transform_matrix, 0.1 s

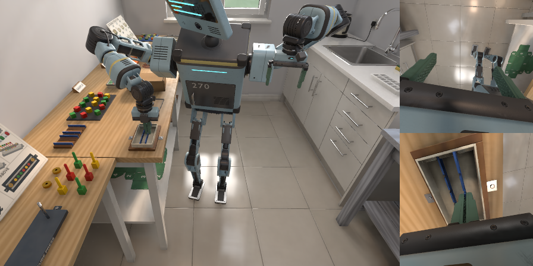R 416 -242 42, 0 -2 -100, -19 98 -2, 2. L 332 320 299, 0 0 -100, 0 -100 0, 110. Base. Camera 1206 154 675, -78 -15 -60, -19 98 1
right matrix: -0.981 -0.195 0.002 0.416 -0.195 0.981 -0.017 -0.242 0.002 -0.017 -1.000 0.042; gripper: 0.002
left matrix: 1.000 0.000 0.001 0.332 0.000 -1.000 0.000 0.320 0.001 0.000 -1.000 0.299; gripper: 0.110
base: 0.000 0.000 0.000

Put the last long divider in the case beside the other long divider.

right matrix: -0.981 -0.195 0.001 0.417 -0.195 0.981 -0.017 -0.243 0.002 -0.017 -1.000 0.039; gripper: 0.004
left matrix: 1.000 0.000 0.000 0.332 0.000 -1.000 0.000 0.320 0.000 0.000 -1.000 0.299
